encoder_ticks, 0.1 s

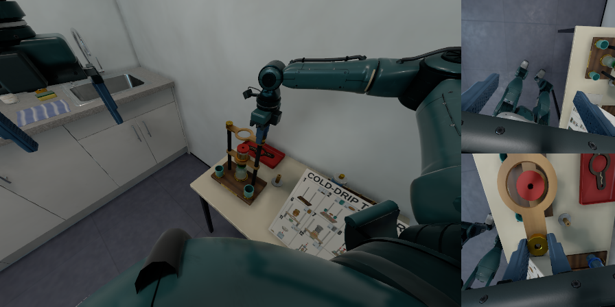R joints 107 51 -110 99 99 -82 10, 477 -265 318, 0 0 -100, 57 -82 0, 27. L joints 122 40 -90 104 -61 103 -93, 389 152 514, 0 0 -100, 33 -94 0, 110. Torso joints 475. Base. Head -18 45. Camera 107 -26 666, 67 -22 -71, -32 -95 0
3262,2632,800,3169,3177,1110,2160,27,3436,2506,1026,3235,1357,3223,991,110,475,0,0,2048,1839,2559

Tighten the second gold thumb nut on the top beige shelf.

3265,2630,795,3168,3175,1114,2485,0,3434,2506,1025,3235,1356,3222,991,110,476,0,0,2048,1838,2558
